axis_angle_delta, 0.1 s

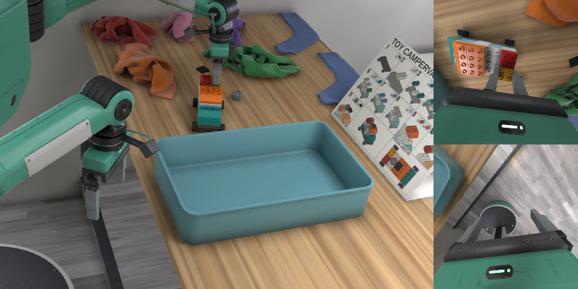R 504 -206 227, 0 0 -100, 0 -100 0, 110. L 522 534 108, 2 -1 -100, -28 96 -2, 30. Base. Camera 891 -1080 1025, -17 80 -57, 96 27 10

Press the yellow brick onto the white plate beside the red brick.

right position: 0.2 0.1 -0.1; rotation: -0.85 0.53 0.00 0.2
left position: 0.0 0.1 -1.7; rotation: 0.68 0.73 -0.07 0.7; gripper: 0.0
base: 0.0 0.0 0.0
